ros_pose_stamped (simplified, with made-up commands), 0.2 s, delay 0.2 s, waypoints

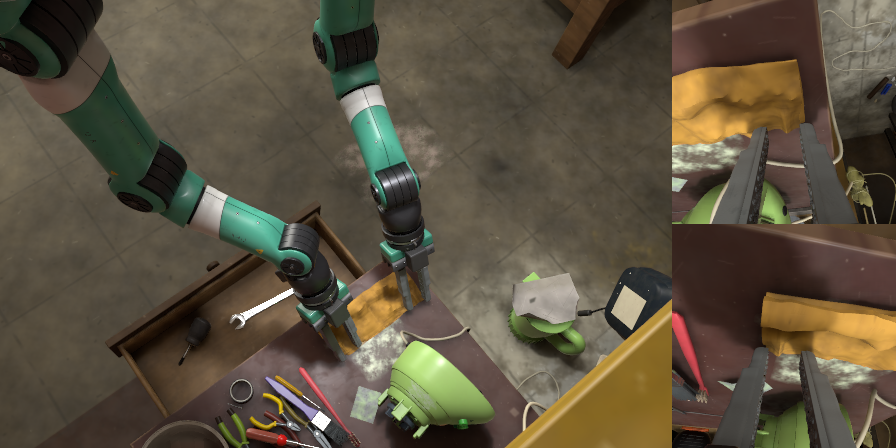R 350 -32 520, 54 5 -84, -10 99 0, 26. L 354 121 519, 53 -8 -84, 16 99 0, 26. Base. Camera 513 -270 1663, -28 29 -91, 61 79 6
right_pose: {position: {x: 0.3496, y: -0.0319, z: 0.5203}, orientation: {x: -0.049, y: 0.958, z: 0.014, w: 0.282}}
right_gripper: {position: 0.0256}
left_pose: {position: {x: 0.3542, y: 0.1207, z: 0.5193}, orientation: {x: 0.078, y: 0.956, z: -0.021, w: 0.280}}
left_gripper: {position: 0.0256}
base: {forward: 0.0000, left: 0.0000, turn_left: 0.000}

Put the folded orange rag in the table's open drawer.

right_pose: {position: {x: 0.3256, y: -0.0329, z: 0.5515}, orientation: {x: -0.080, y: 0.954, z: 0.025, w: 0.289}}
left_pose: {position: {x: 0.3304, y: 0.1208, z: 0.5502}, orientation: {x: 0.103, y: 0.952, z: -0.030, w: 0.288}}
left_gripper: {position: 0.0248}
base: {forward: 0.0005, left: 0.0003, turn_left: 0.000}
